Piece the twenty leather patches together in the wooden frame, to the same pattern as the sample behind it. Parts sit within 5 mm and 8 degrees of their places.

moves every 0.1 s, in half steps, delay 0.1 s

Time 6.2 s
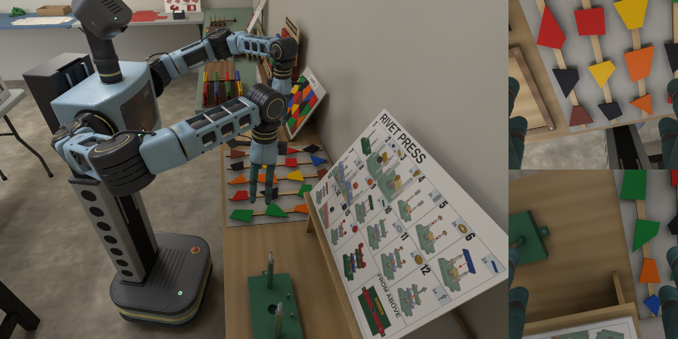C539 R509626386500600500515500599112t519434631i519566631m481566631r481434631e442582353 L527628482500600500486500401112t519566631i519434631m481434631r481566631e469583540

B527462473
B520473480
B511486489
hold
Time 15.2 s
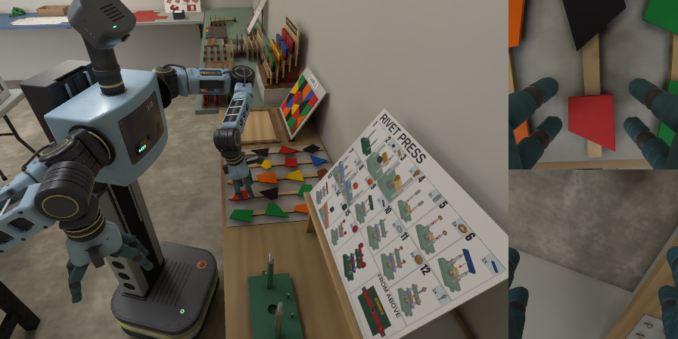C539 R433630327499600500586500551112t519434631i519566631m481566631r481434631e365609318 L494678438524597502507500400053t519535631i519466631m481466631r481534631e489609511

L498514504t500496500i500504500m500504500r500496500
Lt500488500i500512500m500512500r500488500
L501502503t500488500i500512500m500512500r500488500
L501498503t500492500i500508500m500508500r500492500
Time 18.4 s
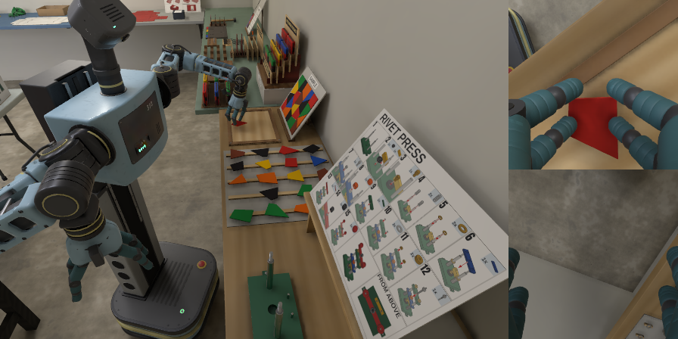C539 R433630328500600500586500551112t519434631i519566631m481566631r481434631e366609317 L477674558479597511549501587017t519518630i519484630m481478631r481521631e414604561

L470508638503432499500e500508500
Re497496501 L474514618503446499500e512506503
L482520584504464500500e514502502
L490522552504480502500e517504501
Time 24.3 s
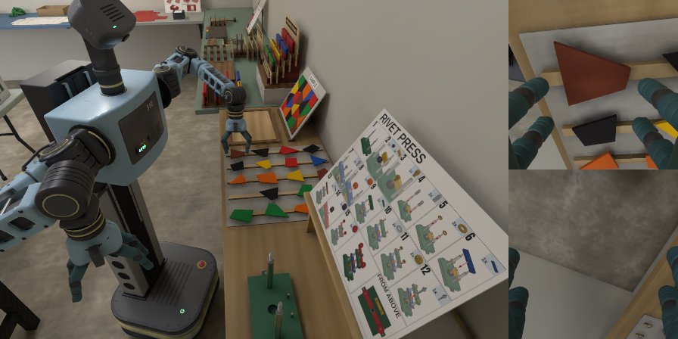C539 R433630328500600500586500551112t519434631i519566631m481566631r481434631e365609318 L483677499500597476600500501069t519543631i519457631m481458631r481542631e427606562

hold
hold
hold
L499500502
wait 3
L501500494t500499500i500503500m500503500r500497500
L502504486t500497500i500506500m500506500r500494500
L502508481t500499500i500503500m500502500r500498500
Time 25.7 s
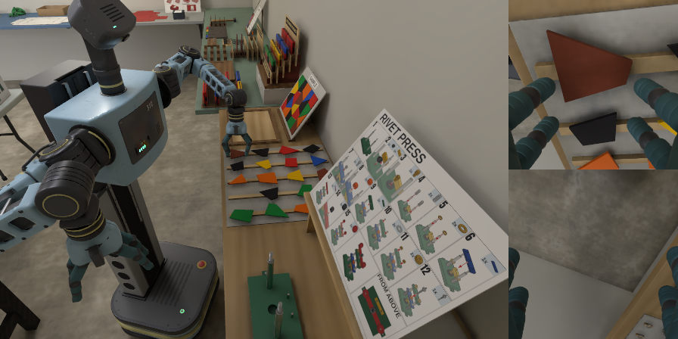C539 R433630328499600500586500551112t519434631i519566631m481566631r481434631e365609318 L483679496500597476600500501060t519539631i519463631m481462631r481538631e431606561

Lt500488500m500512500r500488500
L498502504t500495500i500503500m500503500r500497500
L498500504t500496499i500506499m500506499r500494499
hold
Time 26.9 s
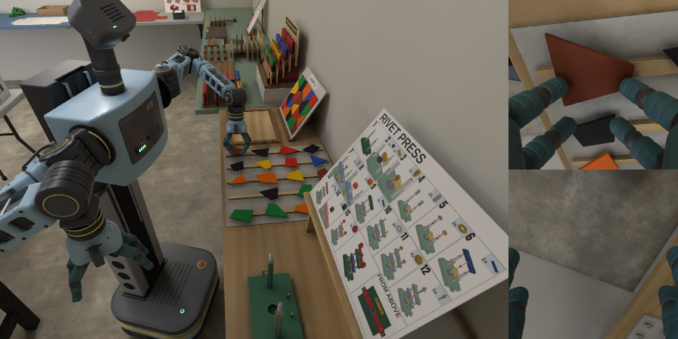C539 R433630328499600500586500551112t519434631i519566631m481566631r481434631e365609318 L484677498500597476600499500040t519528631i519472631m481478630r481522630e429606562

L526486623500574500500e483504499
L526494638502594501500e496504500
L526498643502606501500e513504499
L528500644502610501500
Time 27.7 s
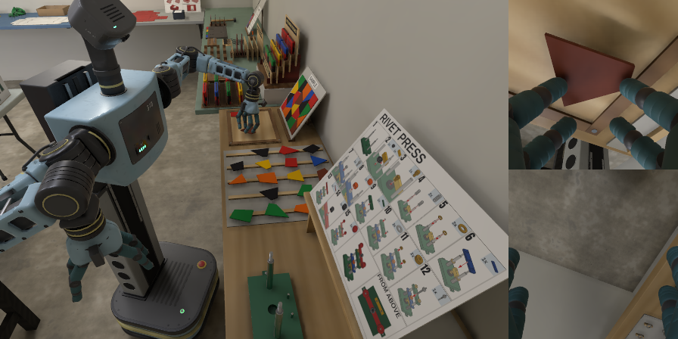C539 R433630328500600500586500551112t519434631i519566631m481566631r481434631e365609318 L492675540480597486555499417040t519528631i519472631m481478630r481522630e429605562

L527514617502568501500
L519520581503544499500
L511522549503524499500
L504518521
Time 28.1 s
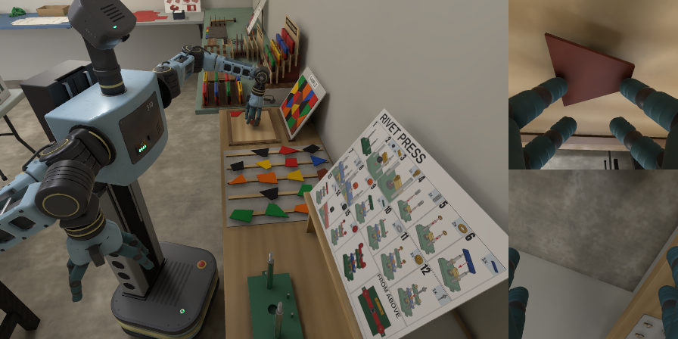C539 R433630328500600500586500551112t519434631i519566631m481566631r481434631e365609318 L497676560476597495516499401040t519528631i519472631m481478630r481522630e436605561

hold
hold
hold
hold
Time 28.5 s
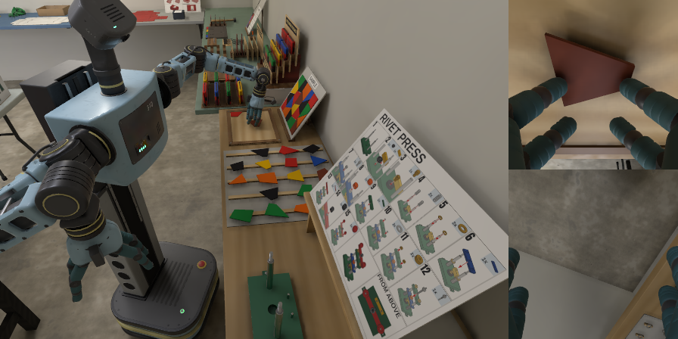C539 R433630328499600500586500551112t519434631i519566631m481566631r481434631e365609318 L498679563476597497511500401040t519528631i519472631m481478630r481522630e437605561

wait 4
L498504499
L496508498500498500500
L496510498
L498508499i500506499
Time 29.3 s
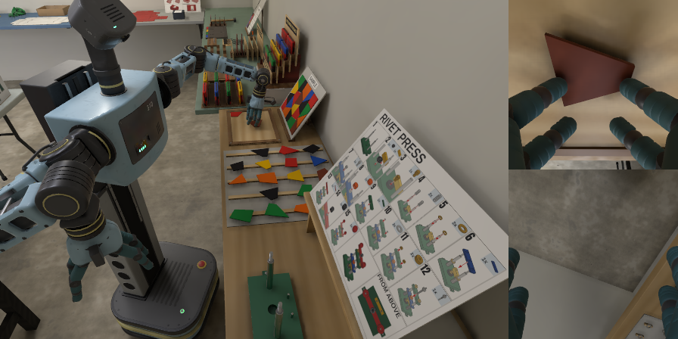C539 R433630328499600500586501551112t519434631i519566631m481566631r481434631e365609318 L497679563477597497512500401040t519528631i519472631m481478630r481522630e437605560

Lt500500499i500502500m500496501r500504501
L498500499t500505500i500496500m500490501r500510501
L498498499t500509500i500491500m500486501r500514501
Li500490500m500488500r500512500
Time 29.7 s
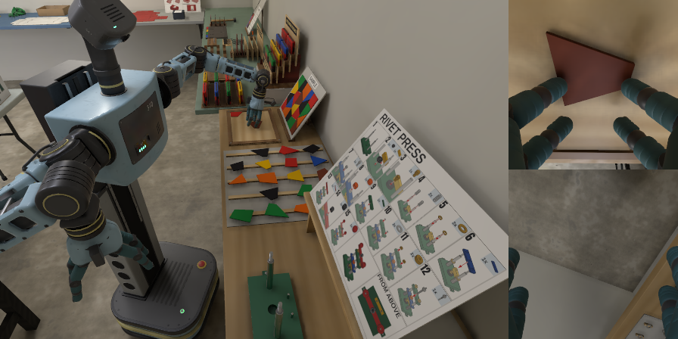C539 R433630328499600500586501551112t519434631i519566631m481566631r481434631e365609318 L497681563476597497512500401041t519529631i519472631m481474631r481526631e437605560

Li500493500
hold
hold
hold
L498488499
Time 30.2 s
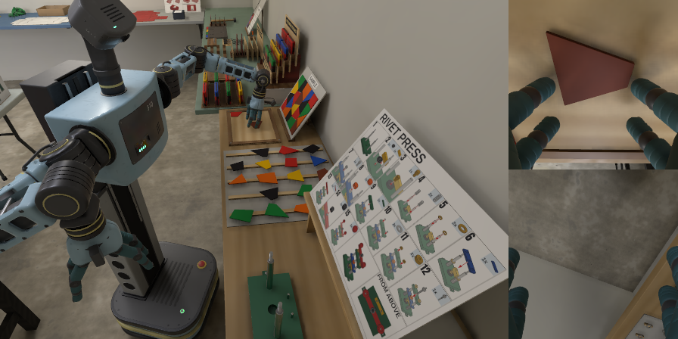C539 R433630328499600500586501551112t519434631i519566631m481566631r481434631e365609318 L497681563477597497512500401058t519537631i519463631m481463631r481537631e437605560

L497476492t500499500i500501500m500501500r500499500
L491468465500498500500t500496500i500506500m500506500r500494500
L486466433500496500500t500499500i500501500m500501500r500499500
L479474394500492500500t500496500i500506500m500506500r500494500e479504502
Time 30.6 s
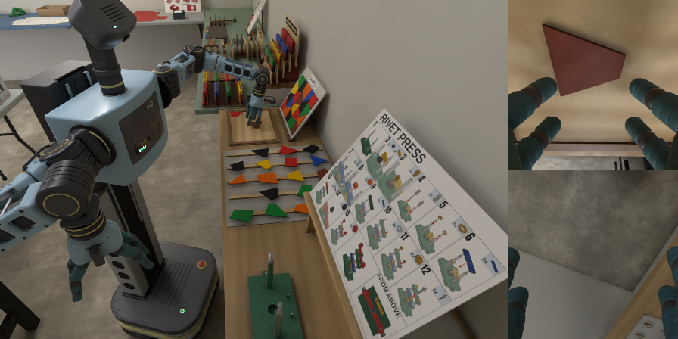C539 R433630328499600500586501551112t519434631i519566631m481566631r481434631e365609318 L497678561477597497513500401056t519536631i519464631m481464631r481536631e436605561

L473484368500490500500t500500501i500499500m500499500r500501500e489504500
L470492351500486500500i500499500m500499500r500501500e498506499
L469496342499484502500t500501500
L468500339497484501500i500499500
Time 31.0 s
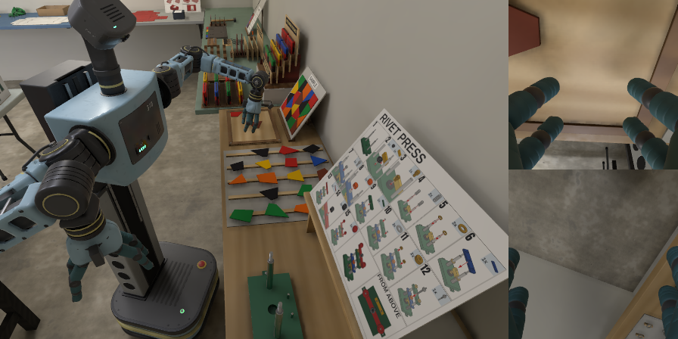C539 R433630328499600500586501551112t519434631i519566631m481566631r481434631e365609317 L493674539477597497519501402053t519535632i519465631m481466631r481534631e433605561

L468500339497484501500
L468500339497482501500
L468500339497482501500
L468500339497482501500
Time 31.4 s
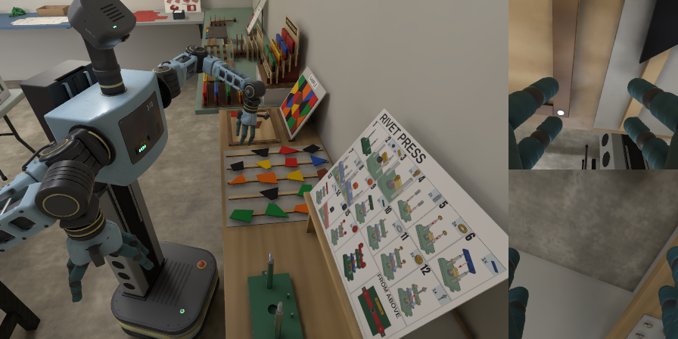C539 R433630328499600500586501551112t519434631i519566631m481566631r481434631e365609318 L489674513478597495528501404053t519535631i519465631m481465631r481535631e439605560

L468502341497486501500
L470504355497488501500e592496460
L474506377497490501500e587494457
L480510412
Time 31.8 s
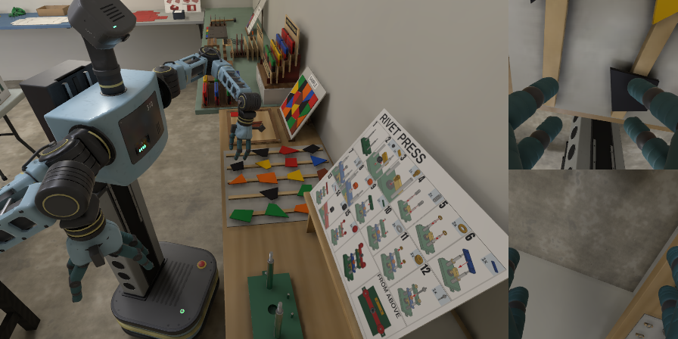C539 R433630327499600500586500551112t519434631i519566631m481566631r481434631e365609318 L484675488478597493535501406053t519535631i519465631m481465631r481535631e453605555

L488514444
L492510473
hold
hold
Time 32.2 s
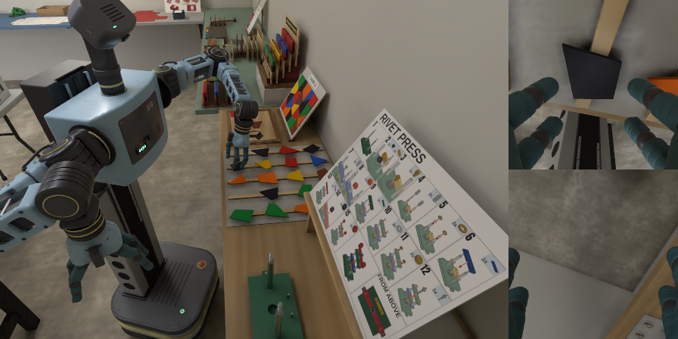C539 R433630327499600500586500551112t519434631i519566631m481566631r481434631e365609318 L482677479478597492537501407053t519535631i519465631m481465631r481535631e462604550

hold
L492502499i500501500m500501500r500499500
L486504496t500496500i500506500m500506500r500494500
L483508495t500497500i500503500m500503500r500497500
L485512495t500496499i500505499m500505499r500495499
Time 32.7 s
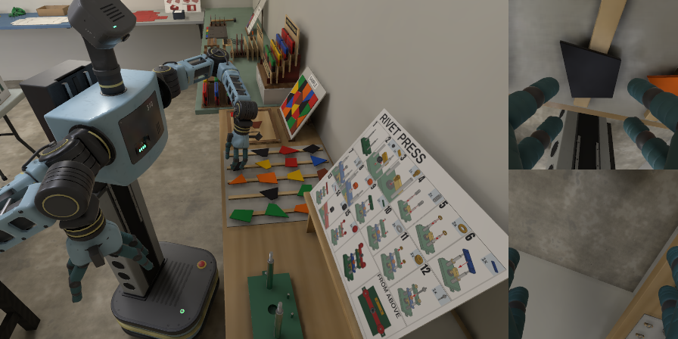C539 R433630327499600500586500551112t519434631i519566631m481566631r481434631e365609318 L481677478478597492537501407051t519534631i519466631m481467631r481534631e462605550

L490516498t500499500i500501500m500501500r500499500
L496516500t500495500i500506500m500505500r500495500
Lt500489500i500512500m500511500r500489500
L501506503t500488500i500512500m500511500r500488500
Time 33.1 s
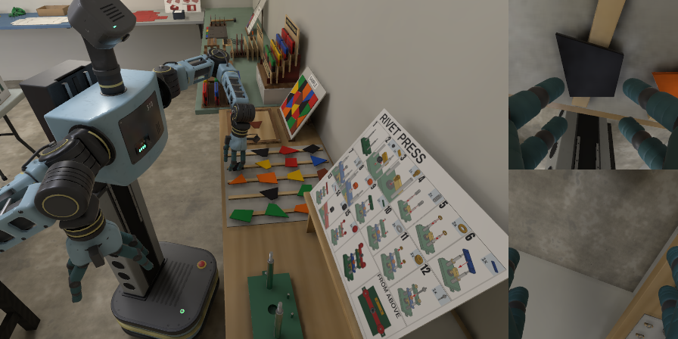C539 R433630327499600500586500551112t519434631i519566631m481566631r481434631e365609318 L480679477478597492537500407043t519530631i519470631m481470631r481530631e462605550

Lt500495500i500504500m500505500r500495500
L501500503t500497499i500506499m500505499r500495499
Lt500497499i500507498m500504499r500496499
L503500503m500504499
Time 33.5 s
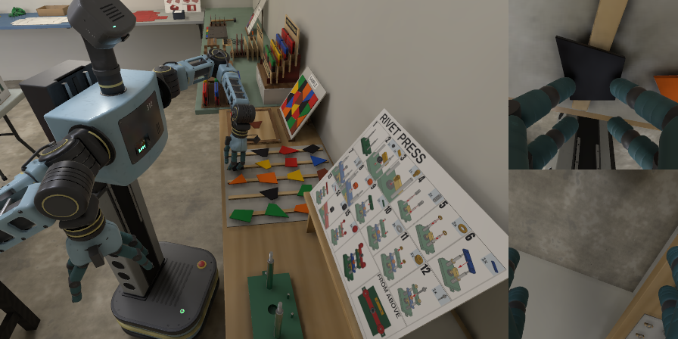C539 R433630327500600500586500551112t519434631i519566631m481566631r481434631e365609318 L480680478478597492537500407026t518521631i519478631m481480631r481520631e463605549

hold
L501496503
L499488502
L499478508
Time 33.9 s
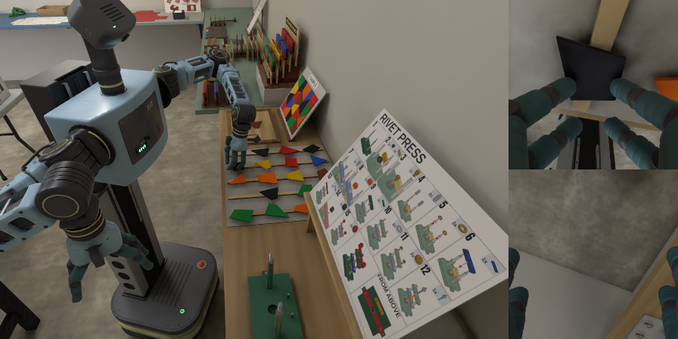C539 R433630327499600500586500551112t519434631i519566631m481566631r481434631e365609318 L480680478478597492537500407026t518521631i519479631m481483630r481517630e462605550

L495472535
L492472567500504500500
L491478605500508500500
L487486632500510500500
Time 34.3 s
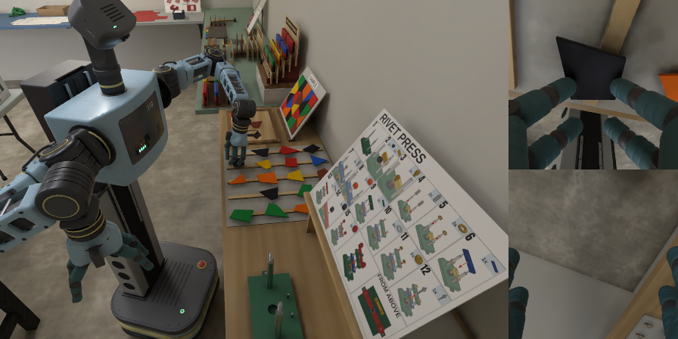C539 R433630327499600500586500551112t519434631i519566631m481566631r481434631e365609318 L480676482478597491537500407026t518521631i519479631m481483630r481517630e457605553

L488494650500514500500
L485498657500516500500
L486500660502518501500e377508520
L486500660502518501500e388510511
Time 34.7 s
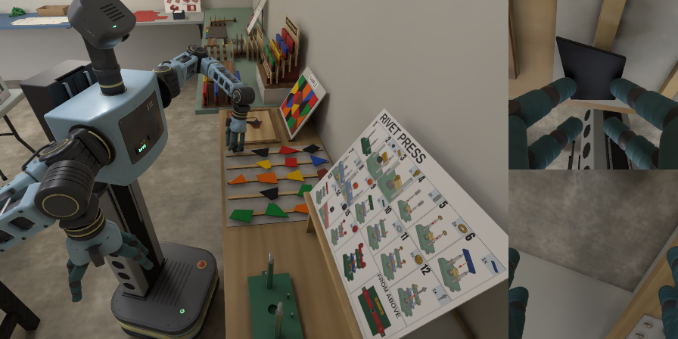C539 R433630328499600500586500551112t519434631i519566631m481566631r481434631e365609318 L478674505478597492530499405026t518521631i519479631m481483630r481517630e437605561

L487500658502518501500
L485500657502518501500
L487502658503518499500
L486504656503516499500e448502494
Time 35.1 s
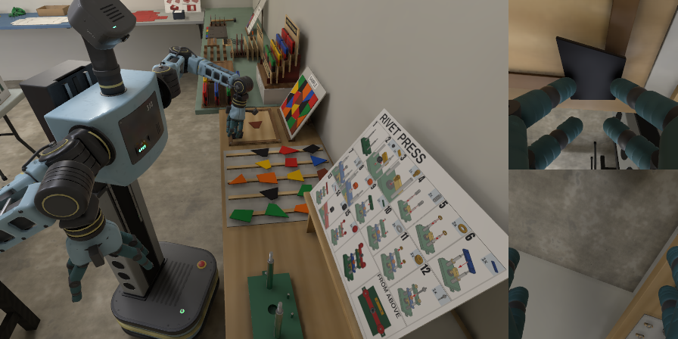C539 R433630328499600500586500551112t519434631i519566631m481566631r481434631e365609318 L476674530477597494521499402026t518521631i519479631m481483630r481517630e420606562

L488508641503512499500
L489514620502510501500
L491522584
L495524550
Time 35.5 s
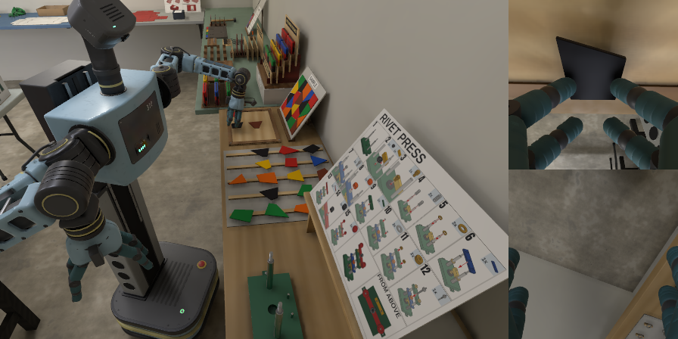C539 R433630328500600500586500551112t519434631i519566631m481566631r481434631e365609318 L474676554477597496514499401026t518521631i519479631m481483630r481517630e413606561

L498518523504502500500
hold
hold
hold
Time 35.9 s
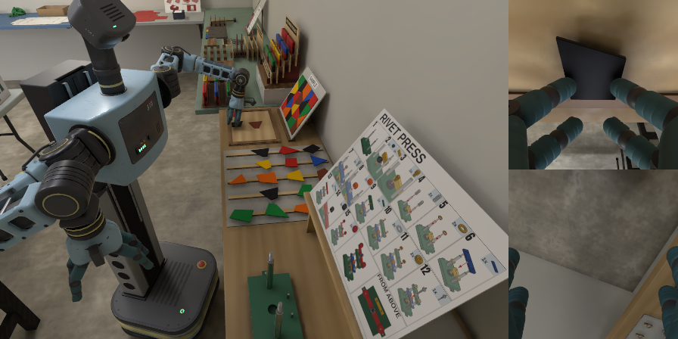C539 R433630328500600500586500551112t519434631i519566631m481566631r481434631e365609318 L474679560476597497512500401026t518521631i519479631m481483630r481517630e413605561

L500504500
L500510500500502500500
L500512500
Li500506499
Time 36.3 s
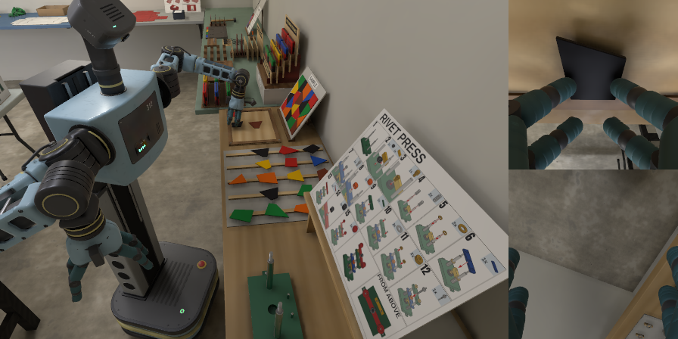C539 R433630328500600500586500551112t519434631i519566631m481566631r481434631e365609318 L474680560476597498512500401026t518521631i519479631m481483630r481517630e413605561

Lt500499500i500502500m500497501r500503501
Lt500505500i500496500m500491501r500509501
Lt500509500i500492500m500487501r500513501
Li500491500
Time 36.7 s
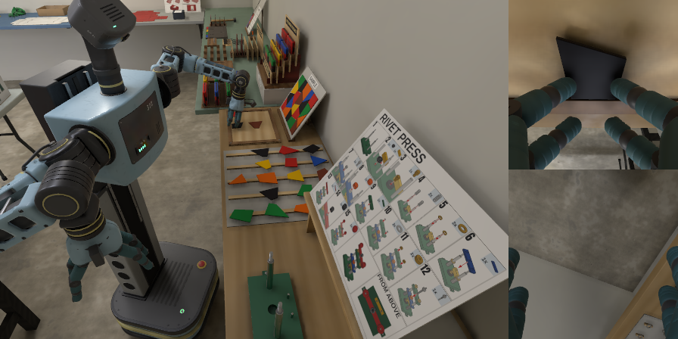C539 R433630328500600500586500551112t519434631i519566631m481566631r481434631e365609318 L474681560476597498511500401027t518522631i519479631m481481630r481519630e414605561

Li500494500
hold
hold
hold
L499486497
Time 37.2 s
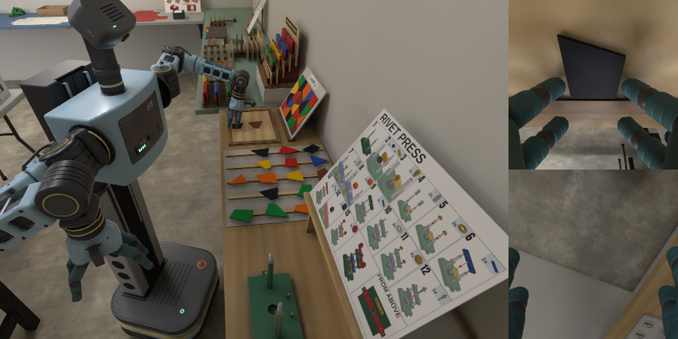C539 R433630328500600500586500551112t519434631i519566631m481566631r481434631e365609318 L474681560476597498511500401043t518530631i519470631m481471631r481529631e414605561

L500474491t500506500i500494500m500494500r500506500
L503466460e494502499
L504468423500502500500e500506500
L508476383500504500500e519506502
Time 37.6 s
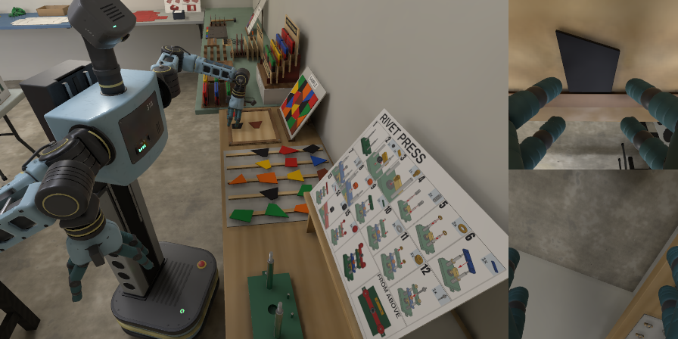C539 R433630328499600500586500551112t519434631i519566631m481566631r481434631e365609318 L474678560476597498511500401049t518533631i519468631m481468631r481532631e413605561

L511486356498506499500e538502504
L512494339497508501500e561500505
L513498333497508501500e582498503
L512500330497510501500e601498499
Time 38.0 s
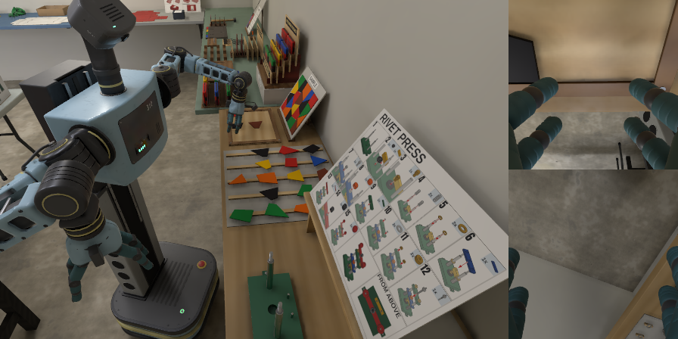C539 R433630328500600500586500551112t519434631i519566631m481566631r481434631e365609318 L476675538477597499508501400055t518536631i519465631m481465631r481535631e418606562

L512500330498510499500
L512500330498510499500
L512500330498510499500
L512500330497510501500
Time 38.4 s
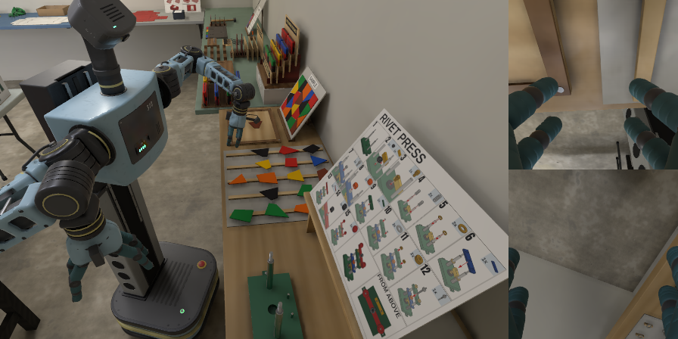C539 R433630328500600500586501551112t519434631i519566631m481566631r481434631e365609318 L478674510477597501502501400055t518536631i519465631m481465631r481535631e436605561

L512500330497512501500e663490423
L511500332497512501500
L511500332498512499500
L511500332498510499500
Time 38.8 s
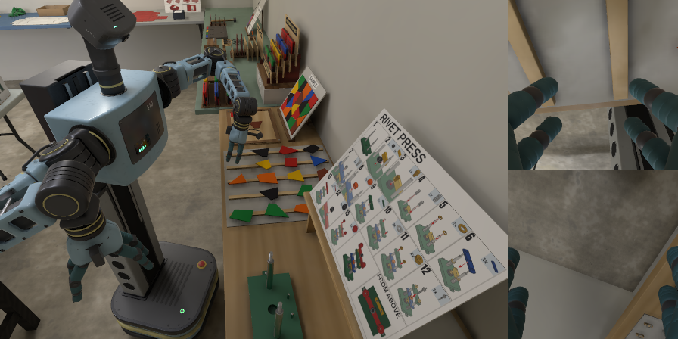C539 R433630328499600500586501551112t519434631i519566631m481566631r481434631e365609318 L481675486476597502497501400055t518536631i519465631m481465631r481535631e463604549

L512500330496510498500
L512500330496510500500e597502350
L513498328496510500500
L512500330498508499500
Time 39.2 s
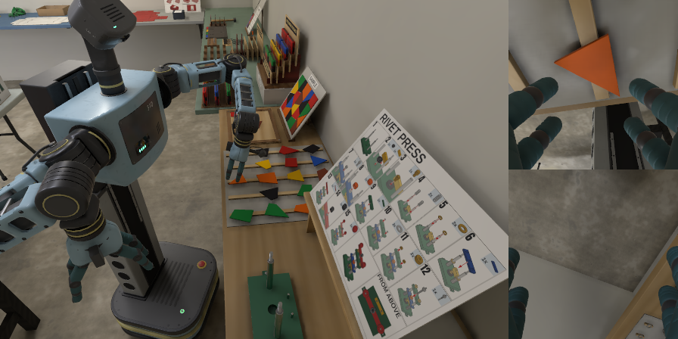C539 R433630327499600500586501551112t519434631i519566631m481566631r481434631e365609318 L483675459476597504490502400055t518536631i519465631m481465631r481535631e483604527

L511500332498508499500
L510502345496506498500
L507506365496506498500
L506510402
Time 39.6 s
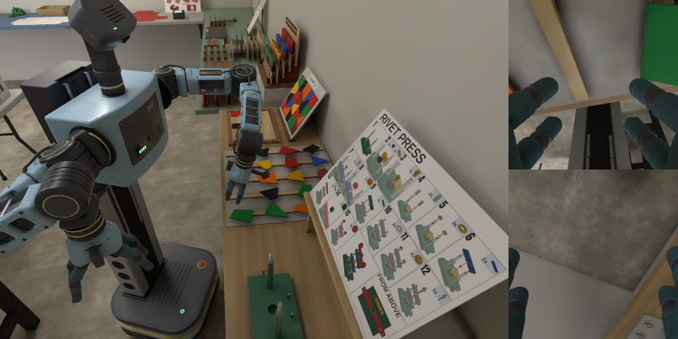C539 R433630327499600500586501551112t519434631i519566631m481566631r481434631e366610317 L486675429476597505484502401055t518536631i519465631m481465631r481535631e491606501

L503514438
L502512470
hold
hold
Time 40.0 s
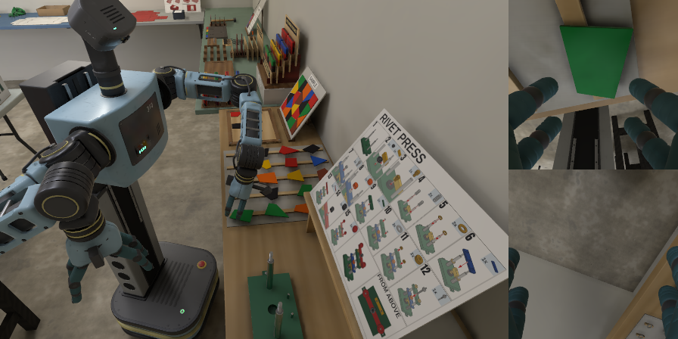C539 R433630327499600500586500551112t519434631i519566631m481566631r481434631e366610317 L486677415476597505483501402055t518536631i519465631m481465631r481535631e492608488

hold
L497500501
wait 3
L500500504
hold
hold
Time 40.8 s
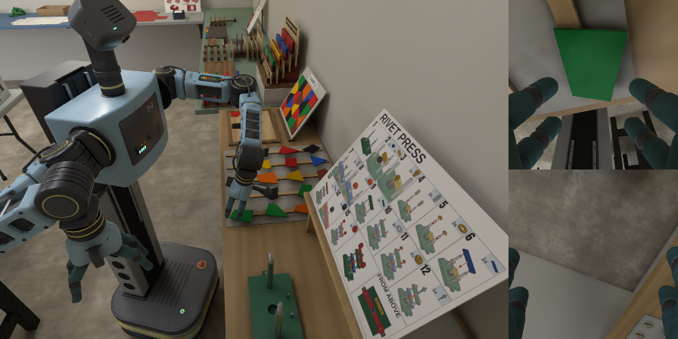C539 R433630327499600500586500551112t519434631i519566631m481566631r481434631e365610317 L486677415477597504483500401055t518536631i519465631m481465631r481535631e492608487

hold
L498504504i500501500m500501500r500499500
L497510503t500496500i500506500m500506500r500494500
L497516503i500503500m500503500r500497500
L498516504t500496500i500505500m500505500r500495500
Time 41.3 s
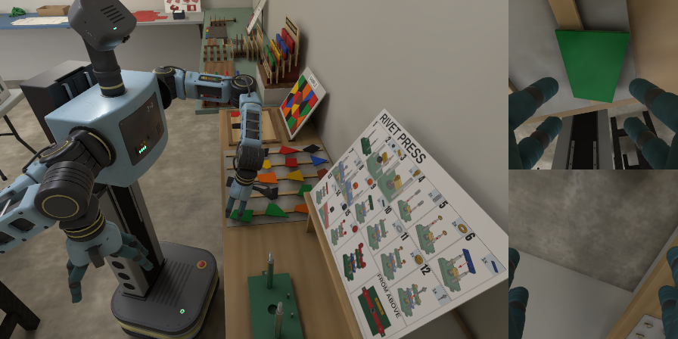C539 R433630327499600500586500551112t519434631i519566631m481566631r481434631e365610317 L487678415477597504483500401053t518535631i519466631m481466631r481534631e492608488

L499512502t500496500i500505500m500504500r500496500
L501506503t500488500i500512500m500512500r500488500
L502502501t500488500i500512500m500512500r500488500
Lt500492500i500504500m500508500r500492500
